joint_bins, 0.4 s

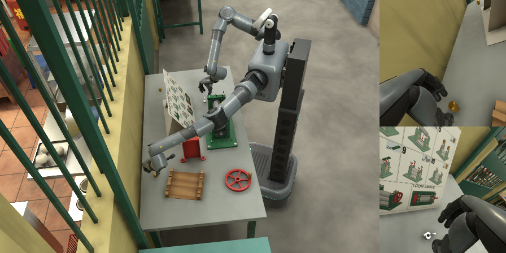R joints 115 27 -109 111 -108 72 -49, 421 32 106, 1 0 -100, 95 -32 1, 34, tips 17 22 123, 26 72 125, 6 72 125, -13 40 67. L joints 44 89 -73 49 153 -53 -75, 479 683 59, 1 0 -100, -93 36 -1, 34, tips 17 -21 123, 26 -72 125, 6 -72 125, -13 -40 66. Torso joints 642. Base. Camera -245 1540 1547, 33 -60 -73, -92 -39 -9

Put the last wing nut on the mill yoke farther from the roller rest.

124 136 115 139 91 92 99 91 128 128 128 128 128 128 128 128 128 128 128 128 128 128 128 128 128 128 128 91 128 128 128 128 128 128 128 128 128 128 128 128 128 128 128 128
